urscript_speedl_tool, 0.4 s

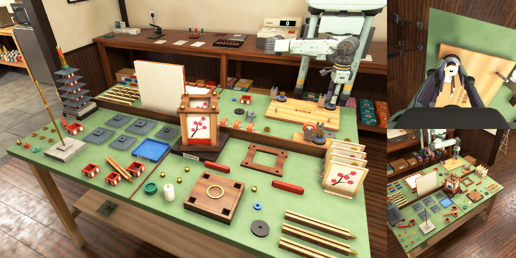R 639 568 1051, 0 100 0, -24 0 -97, 30. Base. Camera 642, -3 56 83, 100 5 0

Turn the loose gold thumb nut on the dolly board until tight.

speedl(in_tool([0.001, 0.001, -0.001, 0.00, 0.00, 0.54]), a=5)
rq_move(211)
set_base([0.000, 0.000, 0.000])
